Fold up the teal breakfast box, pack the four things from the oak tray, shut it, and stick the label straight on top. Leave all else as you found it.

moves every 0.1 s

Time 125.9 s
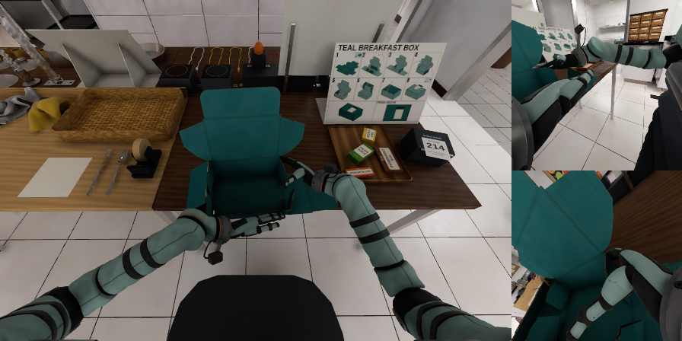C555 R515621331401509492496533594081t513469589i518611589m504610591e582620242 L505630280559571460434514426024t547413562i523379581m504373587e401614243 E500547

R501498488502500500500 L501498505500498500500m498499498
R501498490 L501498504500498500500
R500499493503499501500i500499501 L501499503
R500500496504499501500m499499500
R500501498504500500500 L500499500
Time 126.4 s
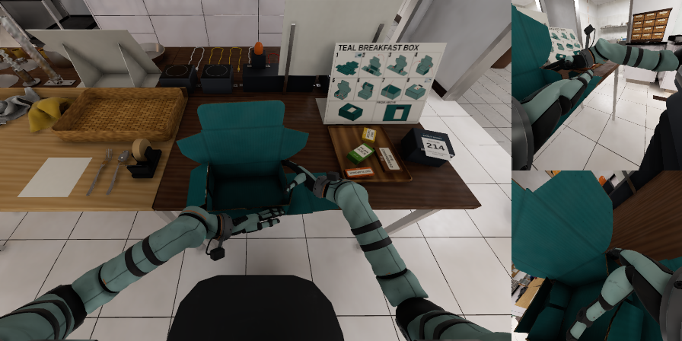C555 R516621327401509492495528596081t513469589i518610590m504611591e582620238 L506630282560571461435514425024t547413562i523379581m504373587e402614244 E500547

R500501499504500500500
R500501499504500500500
R500501499505500500500
R500501499504499501500
R500502499503499501500
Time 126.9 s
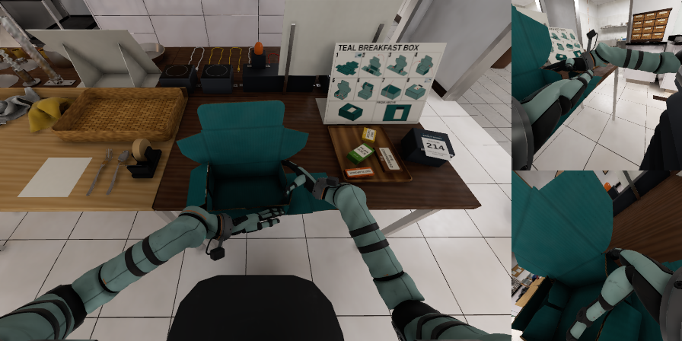C555 R516622327401509492494520598081t513469589i518610590m503611591e580621237 L506630283560571462435514425025t547413562i523379581m504372586e402614244 E500547

R500502499503500500500
R500502498504500500500i500499500 Lm499498498
R500502498504500500500
R500502499503500500500t499500500
R500502499503500500500 Lm499498498
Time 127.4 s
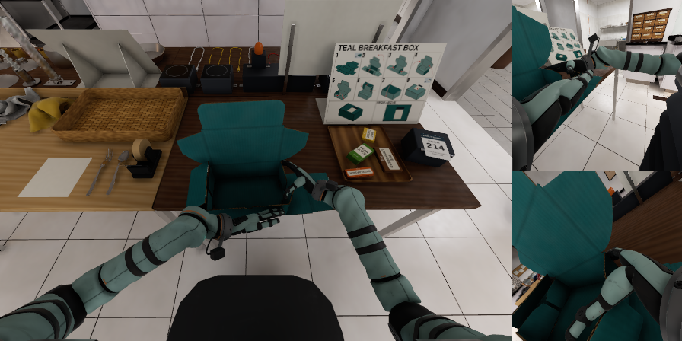C555 R516624327401510492494514599081t514469589i518609590m503610591e579622236 L506630283560571461435514425025t547413562i523379581m503371586e402614244 E500547

R500502499503500501500i499500500 Lm499498498
R500502498502500501500 Lm499498498
R500501498t497500499
hold
Rt495500499 Lm500498498
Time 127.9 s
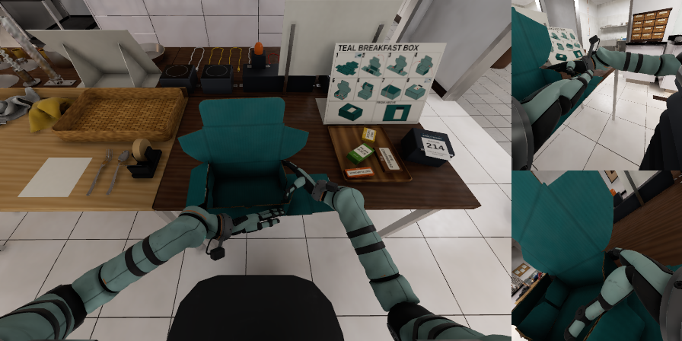C555 R516624327401510492493512599081t516469589i518610589m503610591e578622236 L506630283559571461435514425026t547413562i523379581m503370585e402614245 E500547

L498498498
Rt493500500 L491497489
Ri500500501 L482496479500501500500m500500499
Rt493500500 L469493474498500499500m500501501
L458490474495499497500m501502502
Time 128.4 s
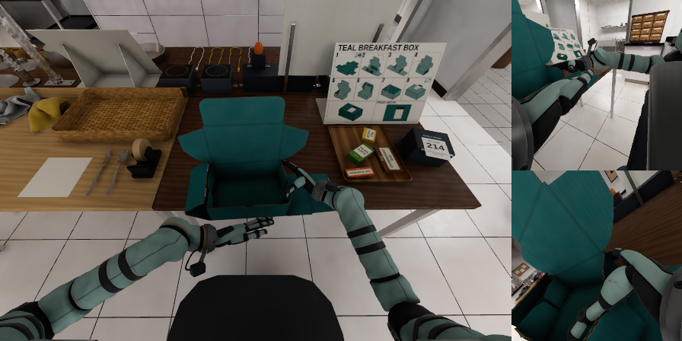C555 R516624327401510492493512599081t512469589i518611589m503610591e578622236 L495628274560569460435513425026t547413562i523379581m503370584e394610237 E500547

Rt495500499 L453488477494499497500e454463474
Rt495500499 L451487479494499496500e456454475
Ri499498501 L451487481495499496500e459447473
Rt496500499 L452488486499497496500e468447471
Rt497500499 L462492496507496498500e482463470
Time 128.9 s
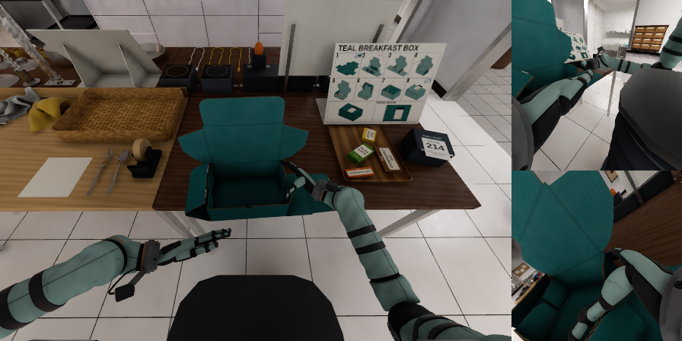C555 R516624327401510492493512599081t512469589i517610590m503610591e579622236 L469622265566563460440514422025t547413562i523379581m504371585e372585221 E500547

Rt498500499i500499501 L474495506514495499500
L481497511516494499500
L484499512517494500500
L484499512518494501500
L485499512518494500500
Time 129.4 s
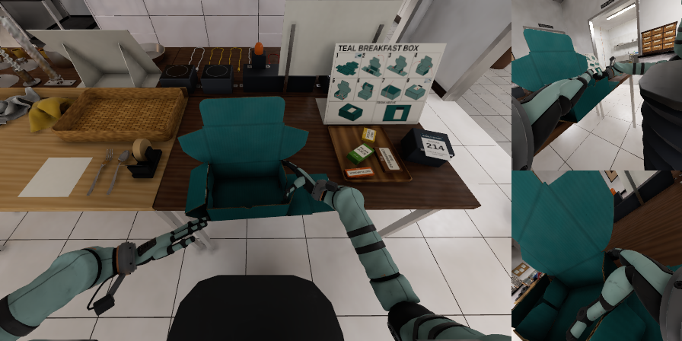C555 R516624328401510492493512599081t514469588i517610590m503610591e579622237 L459621272569571489448539424025t547413562i523379581m504371585e373582205 E500547

Rt495500500 L486498512518494500500
L485499512518494500500
L485499512518494500500
Ri500499500 L486499512518493501500
L486499512518493501500
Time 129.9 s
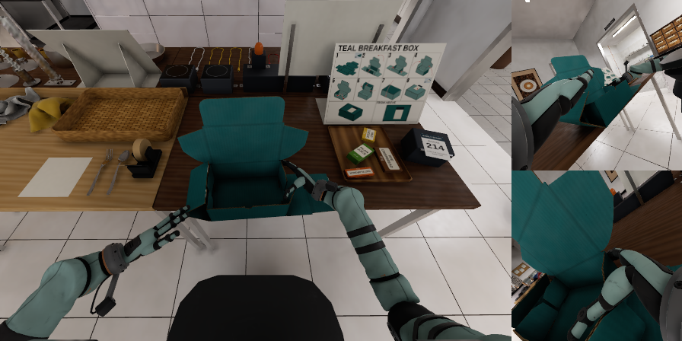C555 R516625327401510492493512599081t512469589i518610590m503610591e579622237 L451621280569569521456563436025t547413562i523379581m504371585e387593191 E500547

L486499512517494500500
L486499512517494500500
L486500512518494500500
L486500512518494500500
Ri501499501 L486499512517494501500
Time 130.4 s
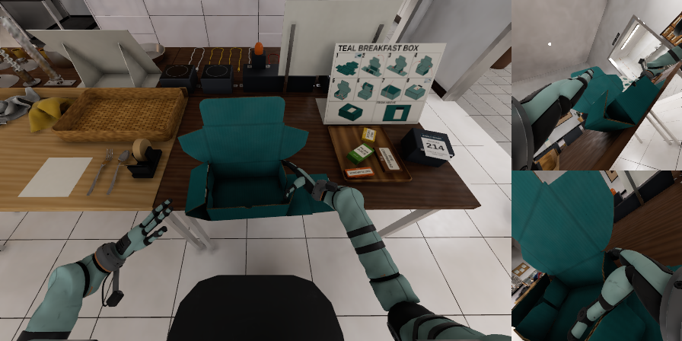C555 R516625327401510492493512599081t512469589i518610590m503610591e578622237 L442621288565557550462582456025t547413562i523379581m504371585e404604187 E500547

Rt498499499 L489499510514495501500
L492500507510497500500
L496499504505498500500
Rt499500499
Rt502500500i499500500
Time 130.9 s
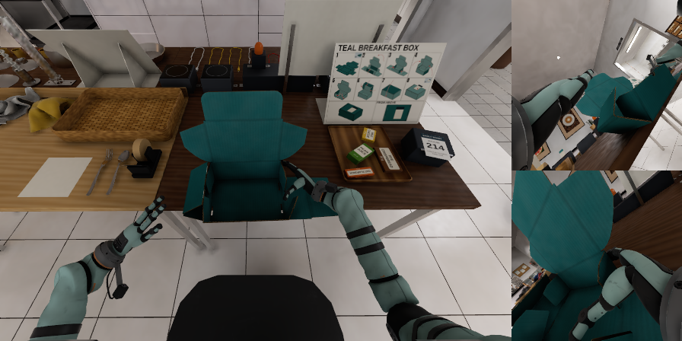C555 R516625327401510492493512599081t510469588i519609590m503610591e578622236 L439621292562550560464587465025t547413562i523379581m504371585e410609188 E500547

hold
hold
hold
Ri500501500 Lt509506504i499504504m500502502
Lt519527517i497513513m499511510
